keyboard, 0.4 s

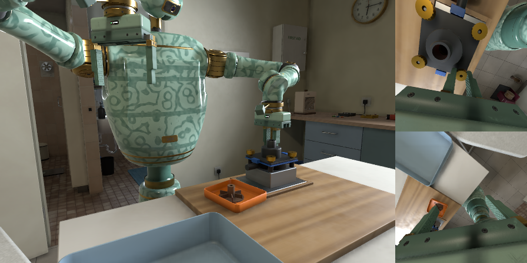R -154 -28 519, 0 100 0, -97 0 23, 110. L 243 193 789, 0 100 0, -58 0 82, 22. Base. Camera 309, 0 17 99, 100 2 0

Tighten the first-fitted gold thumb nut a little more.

L> w1 e28 x22
